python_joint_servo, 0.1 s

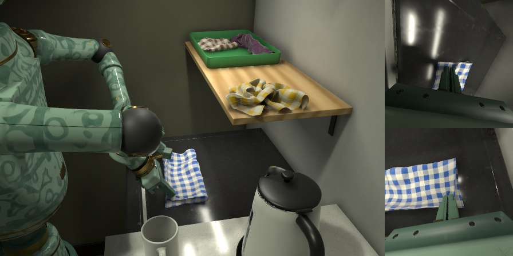R joints 88 3 -128 100 -164 79 99, 436 -3 32, 55 2 -84, 2 -100 0, 2. L joints 78 47 -121 115 31 -70 34, 456 226 27, 63 0 -78, 78 0 63, 2. Torso joints 405. Base. Camera 348 -768 679, 18 86 -48, 98 -21 -1
right.servo_j([1.530, 0.047, -2.237, 1.753, -2.860, 1.387, 1.729])
right.gripper.move(0.002)
left.servo_j([1.356, 0.829, -2.114, 2.009, 0.543, -1.230, 0.597])
left.gripper.move(0.002)
torso.move(0.405)
base.move(0.000, 0.000, 0.000)

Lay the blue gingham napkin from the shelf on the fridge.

right.servo_j([1.520, 0.025, -2.264, 1.736, -2.860, 1.383, 1.775])
right.gripper.move(0.003)
left.servo_j([1.340, 0.828, -2.117, 1.999, 0.520, -1.225, 0.607])
left.gripper.move(0.005)
